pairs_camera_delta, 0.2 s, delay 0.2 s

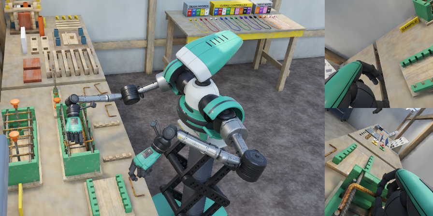R -404 179 1744, 1 94 33, 25 32 -91, 0, tips 18 36 106, 21 53 108, 7 45 63, -10 42 57, -21 39 53. L -83 265 1422, -7 83 55, 88 -21 43, 41, tips 15 -19 125, 24 -74 125, 6 -74 126, -9 -40 65, -21 -39 60. Base. Camera 1284, 7 -83 -55

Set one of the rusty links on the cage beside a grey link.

R: position x=-1 y=+13 z=+9 rotation rx=-0.1 ry=+0.8 rz=+0.5 thumb thumb_x=+1 thumb_y=+7 thumb_z=-3 index index_x=+0 index_y=-7 index_z=-4 middle middle_x=+0 middle_y=-1 middle_z=+1 ring ring_x=+0 ring_y=+0 ring_z=-1 little little_x=+1 little_y=+0 little_z=+0 | L: position x=+0 y=+0 z=+0 rotation rx=-0.1 ry=+0.0 rz=+0.0 grip=-1 thumb thumb_x=+0 thumb_y=+0 thumb_z=+0 index index_x=+0 index_y=+0 index_z=+0 ring ring_x=+0 ring_y=+0 ring_z=+0 little little_x=+0 little_y=+0 little_z=-1 | base forward=+0 left=+0 turn_left=+0.0
